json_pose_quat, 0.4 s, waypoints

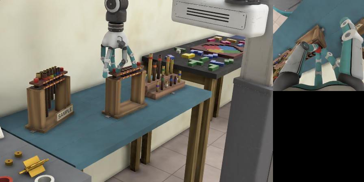R 488 174 815, 0 0 -100, 97 22 0, 12, tips 0 -14 146, 89 -29 145, 9 11 146, -8 11 146, -89 -29 145. Base. Camera -609 1001 1223, 71 -61 -34, -64 -77 5
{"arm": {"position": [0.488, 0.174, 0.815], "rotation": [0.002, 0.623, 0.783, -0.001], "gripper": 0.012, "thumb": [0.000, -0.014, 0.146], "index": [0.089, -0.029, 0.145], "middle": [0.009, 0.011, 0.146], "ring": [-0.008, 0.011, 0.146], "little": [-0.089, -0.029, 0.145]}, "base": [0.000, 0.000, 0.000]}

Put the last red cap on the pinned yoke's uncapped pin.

{"arm": {"position": [0.488, 0.174, 0.813], "rotation": [0.002, 0.623, 0.783, -0.002], "gripper": 0.015, "thumb": [0.000, -0.015, 0.146], "index": [0.090, -0.029, 0.145], "middle": [0.009, 0.012, 0.147], "ring": [-0.009, 0.012, 0.147]}}
